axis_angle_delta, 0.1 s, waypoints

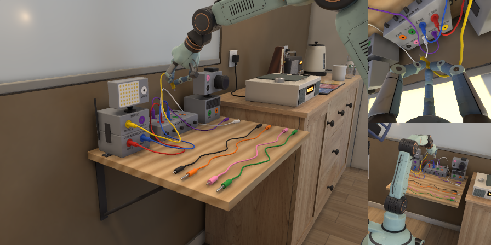R 681 -41 203, 65 -13 -74, 67 55 50, 7, tips 0 -17 146, 10 3 143, -7 2 142. Base. Camera 17 776 348, 58 -77 -28, -80 -60 0

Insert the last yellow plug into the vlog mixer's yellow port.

position: 4.7 5.0 -1.5; rotation: 0.87 -0.36 -0.33 19.4; gripper: 0.0; thumb: 0.0 0.0 0.0; index: -0.8 -0.1 -0.4; middle: 0.8 -0.2 -0.4
base: 0.0 0.0 0.0
